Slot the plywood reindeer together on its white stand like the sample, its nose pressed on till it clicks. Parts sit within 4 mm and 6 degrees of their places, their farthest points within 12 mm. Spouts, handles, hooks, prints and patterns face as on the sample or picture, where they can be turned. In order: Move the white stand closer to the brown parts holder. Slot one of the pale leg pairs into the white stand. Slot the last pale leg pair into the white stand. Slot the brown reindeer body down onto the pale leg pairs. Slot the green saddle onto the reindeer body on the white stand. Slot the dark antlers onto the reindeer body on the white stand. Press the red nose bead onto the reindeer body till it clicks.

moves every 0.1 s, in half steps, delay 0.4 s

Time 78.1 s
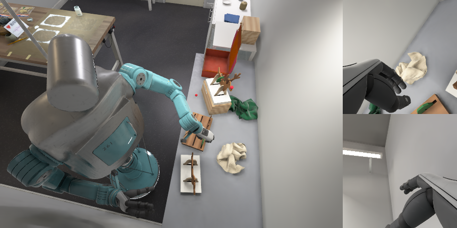C560 R483669265599496515506420441096t515488623i521606624m504606625e368714286 L549730347508597522405500531016t515469624i521438625m504438626e501696415

L506556508505502496500
L501532502
hold
hold
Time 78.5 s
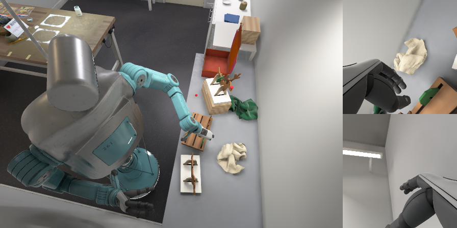C560 R483669265599496515506420441096t515488623i521606624m504606625e368714286 L555747357517593532408504538016t515469624i521438625m504438626e497696419

hold
L500518497499500498500
L499536496t500497500i500503500m500503500e495508491
L499540496499500498500t500495500i500505500m500506500
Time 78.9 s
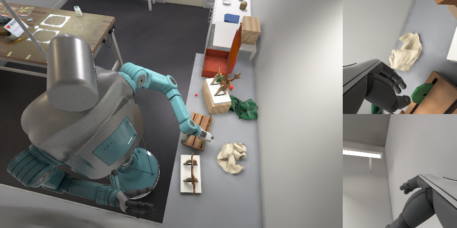C560 R483669265599496515506420441096t515488623i521606624m504606625e368714286 L556753357519593533408505538016t515469624i521438625m504438626e496697418

L502534499i500505500
L500520500t500496500i500506500m500506500
Lt500496500i500506500m500506500
Lt500496500i500506500m500506500
Lt500496499i499503499m500501499
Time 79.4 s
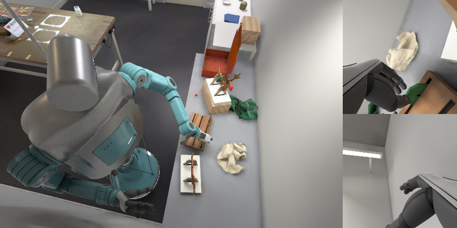C560 R483669265599496515506420441096t515488623i521606624m504606625e368714286 L556760357519593532408506538009t515465624i521441626m504442626e495699416

Lt501488496i499506497m500502498
Lt502482492i499509494m500504496
Lt502482493i499511495m500506497
Lt502482493i499513495m501508497
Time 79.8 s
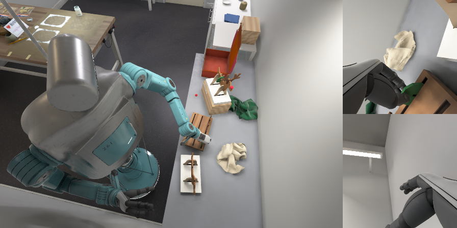C560 R483669265599496515506420441096t515488623i521606624m504606625e368714286 L555761357520593532408506538003t515464625i522446626m504447627e494700416

L500496500
L500476500
L499452498500502500500
L498430491498512501500
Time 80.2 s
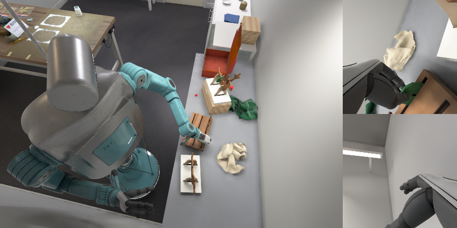C560 R483669265599496515506420441096t515488623i521606624m504606625e368714286 L555762357520593532408506538001t515462624i521446625m504446625e494700416

L496416483498522504500
L494418468497530505500
L491426455495534507500
L486436449494538505500e534468506
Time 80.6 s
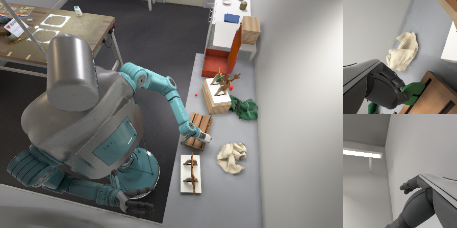C560 R483669265599496515506420441096t515488623i521606624m504606625e368714286 L555754356520593532409506540001t515462624i521447625m505446626e496697419

L484440446495538504500e531472500
L479446444495538504500e526478494
L477448444496538501500e524482491
L471452443496538498500
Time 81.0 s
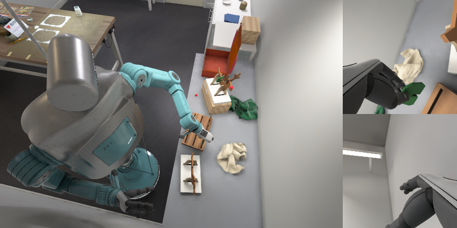C560 R483669265599496515506420441096t515488623i521606624m504606625e368714286 L554738348523594524420504560001t515462624i521447625m505446626e503689422

L467456444496538498500
L465462446499538498500
L464466447500538497500
L462470445499538496500
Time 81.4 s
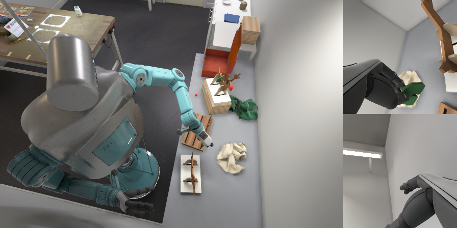C560 R483669265599496515506420441096t515488623i521606624m504606625e368714286 L549726336527595514440506580001t515462624i521447625m505446626e508686420

L461476444501538494500
L462486445501538494500
L461500447501538494500
L467526454503536495500
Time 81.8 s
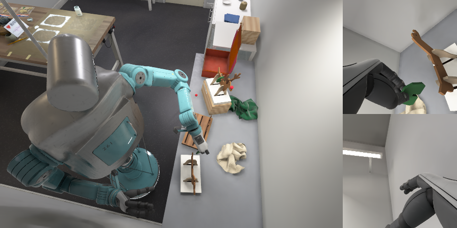C560 R483669265599496515506420441096t515488623i521606624m504606625e368714286 L542718324532594505465507593001t515462624i521447625m505446626e512685415

L475548464503532495500
L486558480500520497500
L494552492500510500500
L497532500
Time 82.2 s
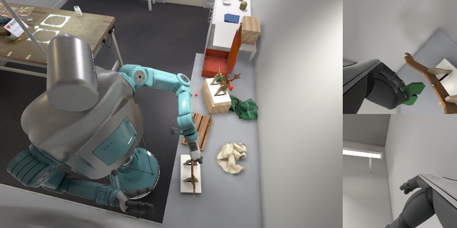C560 R483669265599496515506420441096t515488623i521606624m504606625e368714286 L534716312537593496493507600001t515462624i521447625m505446626e514687408

L498512501500500500500
hold
hold
hold
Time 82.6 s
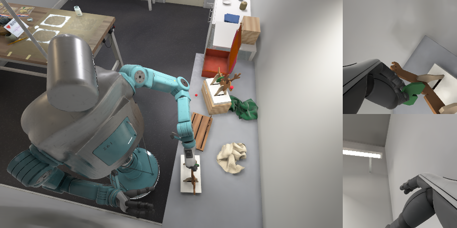C560 R483669265599496515506420441096t515488623i521606624m504606625e368714286 L531727308537592492506506600001t515462624i521447625m505446626e512689407

hold
L503502500499502498500
L504504499495504497500
L503508500493504498500
L503510500
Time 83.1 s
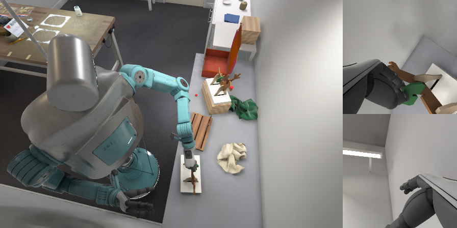C560 R483669265599496515506420441096t515488623i521606624m504606625e368714286 L531728308538592492506506600001t515462624i521447625m505446626e512690407

L500512500
L499512498
L500512500
L500510500
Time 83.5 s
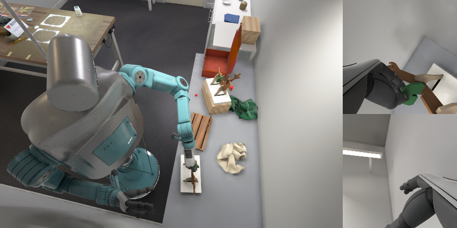C560 R483669265599496515506420441096t515488623i521606624m504606625e368714286 L532729308539591488509509599001t515462624i521447625m505446626e511689409

L500510500
L500514500
L500516500
L498516501
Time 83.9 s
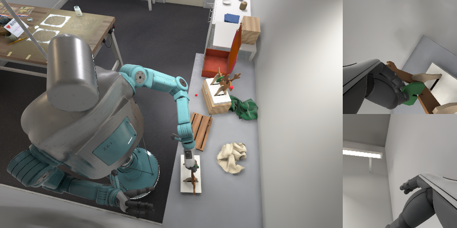C560 R483669265599496515506420441096t515488623i521606624m504606625e368714286 L532731308539591488509509599001t515462624i521447625m505446626e511690409

L498514501
L500514500
L500516500
L500516500
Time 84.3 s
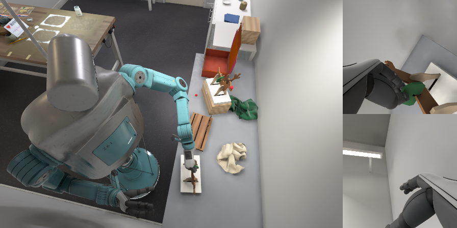C560 R483669265599496515506420441096t515488623i521606624m504606625e368714286 L531734308539591488509509599001t515462624i521447625m505446626e510691409

L500514500
L500514500
L498512501
L498510501
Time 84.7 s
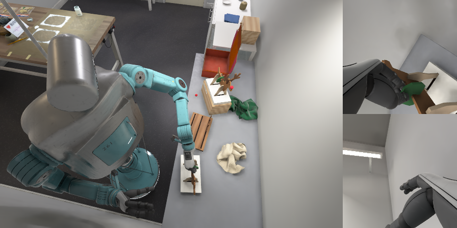C560 R483669265599496515506420441096t515488623i521606624m504606625e368714286 L532736308539591488509509599001t515462624i521447625m505446626e509692408

hold
L500500500500500500500i499511496m500508496
hold
hold
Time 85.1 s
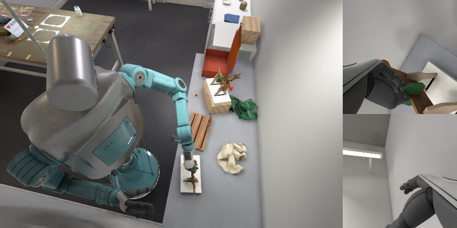C560 R483669265599496515506420441096t515488623i521606624m504606625e368714286 L531737307539591488509510599001t515462624i521447625m505446626e509692408

hold
hold
hold
L501500502501500502500t502483494m500507496
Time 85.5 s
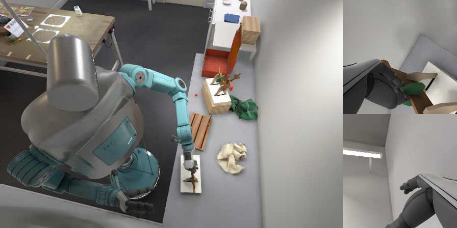C560 R483669265599496515506420441096t515488623i521606624m504606625e368714286 L531737307539591488509510599001t515462624i521447626m504446626e509692409

Lt501492498i500505498m500503498
L500498500t500501500i500500499m501500500
L500498500i500499500m501499500
L502494499501500502500t500501500i500498500m500498500
L502480499502502514500t500501500i500498500m500498500
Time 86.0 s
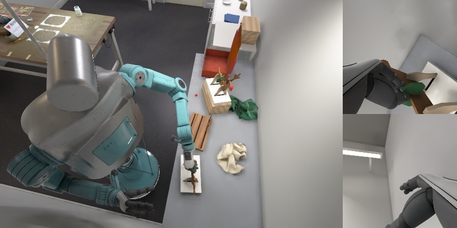C560 R483669265599496515506420441096t515488623i521606624m504606625e368714286 L531737308538592488509509599001t515463624i521447626m504446626e509692409

L500468500502502524500t500503500i500497500m500497500
L501476502502502524500t500504500i500497500m500496500
L503492500501502520500t500496500i500504500m500504499
L502502499502502512500i500506500m500506500
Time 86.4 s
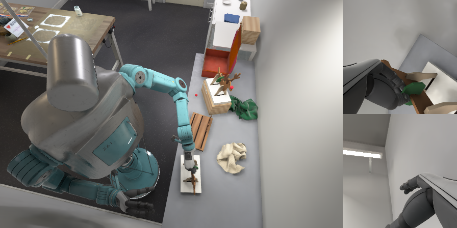C560 R483669265599496515506420441096t515488623i521606624m504606625e368714286 L531735308534593489509509599006t515464624i521444626m504444626e511690408

L500506500501500504500t500494500i500507500
Lt500495500m500504500
Lt500495500
Lt500497499i500503499m500502499
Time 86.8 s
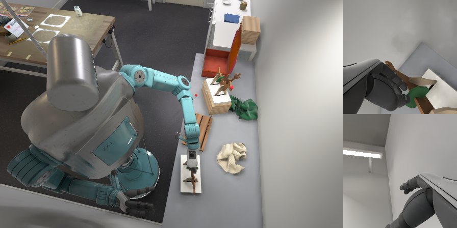C560 R483669265599496515506420441096t515488623i521606624m504606625e368714286 L531732308521597490509509599003t515464625i521445626m504446626e514687407

Lt501493498i499506498m500503499
Lt500495498i499505498m500502499
Lt500497499i500503499
hold
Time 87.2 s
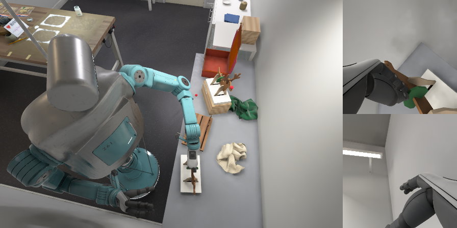C560 R483669265599496515506420441096t515488623i521606624m504606625e368714286 L531733308520597490509509599000t515459624i521449626m504450625e514687407

Li500503499
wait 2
L500502500t501496499
L498506501
L498510501
L498512501t501495498i499504498
L500514503t501490497i499507497m500502499
L500514503t502484494i499511495m500504498
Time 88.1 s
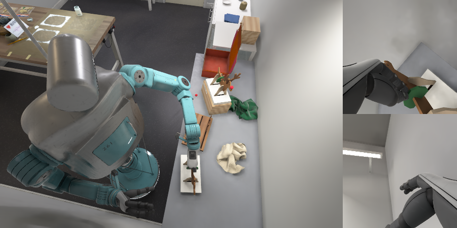C560 R483669265599496515506420441096t515488623i521606624m504606625e368714286 L531733308521597490509509599000t515459624i521449626m504451625e514687407

L500514503t502485494
L500514503
L501518504
L500500500500500500500
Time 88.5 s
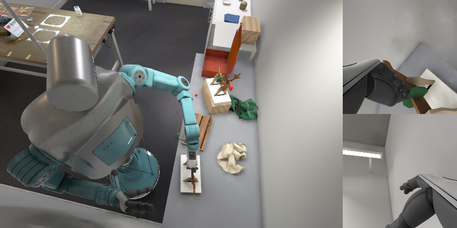C560 R483669265599496515506420441096t515488623i521606624m504606625e368714286 L531735308521597489509509599000t514458624i521449625m504451625e513688407

L500500503
hold
L501502502
hold
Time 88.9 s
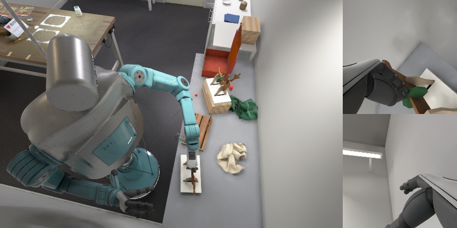C560 R482669265599496515506420441096t515488623i521606624m504606625e368714286 L531735308521597489509510599000t514457623i522450625m504451624e513688408

hold
L500480503503500500500
L501454504t502491497i499506497m500501499
L508430509499490498500t501502499i499497499m500493500
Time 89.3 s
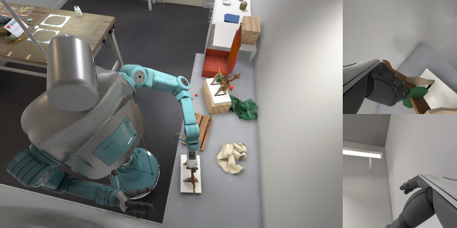C560 R483669265599496515506420441096t515488623i521606624m504606625e368714286 L531735308521597489509510599000t514456623i522450625m504451625e513688408

L515422521496480498500t501510501i500489501m500488501
L526432541495472497500t501512501i500488501m500488501
L536452556495468497500i500492500
L544474565496464498500
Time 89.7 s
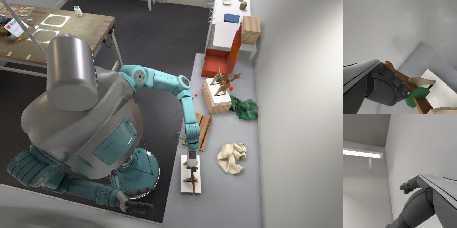C560 R483669265599496515506420441096t515488623i521606624m504606625e368714286 L531729309521597490508509599000t514457623i522449625m504451625e515685409

L548488570494464499500
L549500571494464499500
L550506573494464499500
L547512575496464501500
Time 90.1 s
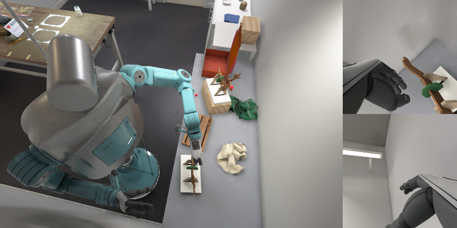C560 R483669265599496515506420441096t515488623i521606624m504606625e368714286 L537716318525596491487513598015t515468624i521438625m504438625e514679419

L541516580496464501500
L538520583497464503500
L535522585498464504500
L533524587499464506500
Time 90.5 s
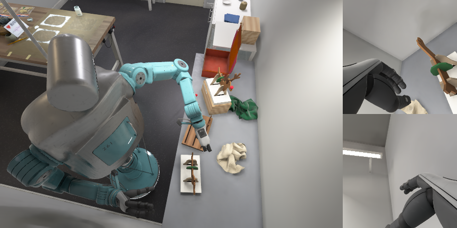C560 R483669265599496515506420441096t515488623i521606624m504606625e368714286 L548716334527596494461517590016t516469624i521438625m504438625e510672431

L532524588501464507500
L532528588501464507500
L532530588502464509500
L531536587503464510500
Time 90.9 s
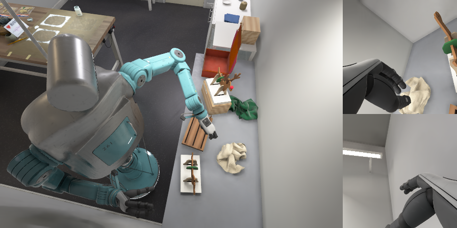C560 R483669265599496515506420441096t515488623i521606624m504606625e368714286 L556720352525597499438517576016t516469624i521438625m504438625e506661440

L528542583503464510500
L525556573504468507500
L519566557505474506500
L510566534504484505500
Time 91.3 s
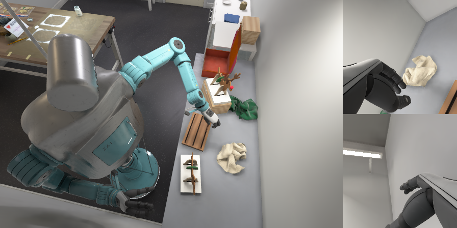C560 R483669265599496515506420441096t515488623i521606624m504606625e368714286 L563727371519598505419512557016t516469624i521438625m504438625e506649442

L503552510501492502500
L500530500
hold
hold
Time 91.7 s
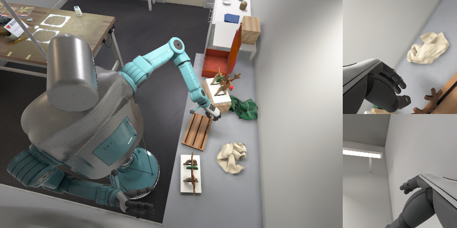C560 R483669265599496515506420441096t515488623i521606624m504606625e368714286 L567739386511599511408506539016t516469624i521438625m504438625e502660443

L500500500
L500504500
L500524500
L500546500499502498500
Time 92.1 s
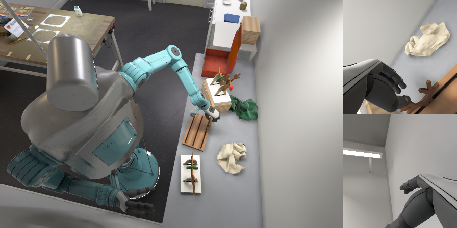C560 R483669265599496515506420441096t515488623i521606624m504606625e368714286 L567744387511599512407506537016t516469624i521438625m504438625e501664442

L500562500
L500566500t500497500i500501500m500503500
L500560500t500495500i500503500m500505500
L500550500m500505500
L499528498t500496500i500504500m500506500
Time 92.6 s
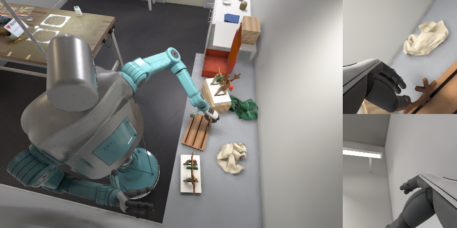C560 R483669265599496515506420441096t515488623i521606624m504606625e368714286 L567751387511599511408506538016t516469624i521438625m504438625e498672440

Lt499496500i500504500m500506500
L501500502t499496500i500504500m500506499
Lt500501500i500504500m500501499
Li500504500
